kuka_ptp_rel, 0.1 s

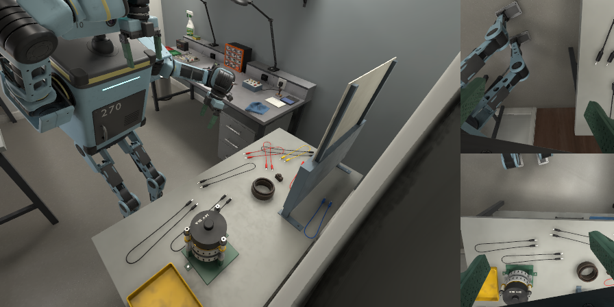R joints 158 10 -80 91 -43 103 -89, 299 12 1305, 0 0 -100, 0 100 0, 110. L joints 77 52 -43 115 100 -105 -66, 398 227 999, -22 -33 -92, 81 -59 2, 110. Torso joints 444. Base. Camera 912 -488 1563, -34 67 -66, 85 52 9

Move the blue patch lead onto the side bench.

R: PTP_REL {A1 -0.40, A2 -0.02, A3 -0.26, A4 -0.47, A5 -0.33, A6 0.14, A7 -0.55}
L: PTP_REL {A1 0.15, A2 -0.43, A3 -0.25, A4 -0.87, A5 -0.25, A6 -0.17, A7 -0.41}
SET_base({forward 6.9, left 0.0, turn_left -0.41})
